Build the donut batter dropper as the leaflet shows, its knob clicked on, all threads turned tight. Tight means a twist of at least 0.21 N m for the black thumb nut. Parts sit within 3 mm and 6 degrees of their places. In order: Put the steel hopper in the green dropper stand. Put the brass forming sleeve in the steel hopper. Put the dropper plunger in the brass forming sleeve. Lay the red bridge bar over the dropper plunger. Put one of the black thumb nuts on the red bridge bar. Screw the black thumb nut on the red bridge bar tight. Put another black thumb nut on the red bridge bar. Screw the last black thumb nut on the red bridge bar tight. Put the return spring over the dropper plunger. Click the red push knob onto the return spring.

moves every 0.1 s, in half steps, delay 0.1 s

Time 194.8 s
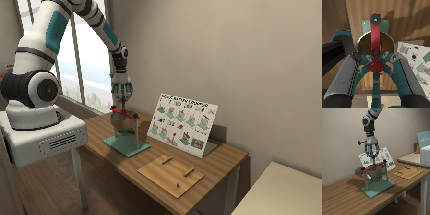C519 R444581522500600501599500485030t500478646i522493645m514519646r487519645l478493646e418461440

R500494496
R500484496
R500484496500500500500
hold
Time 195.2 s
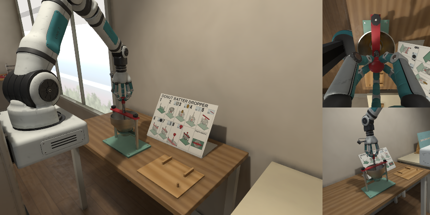C519 R445579522500600501599500485030t500477646i522493645m514519646r487519645l478493646e418461439

hold
hold
R501502498
R501510498
hold
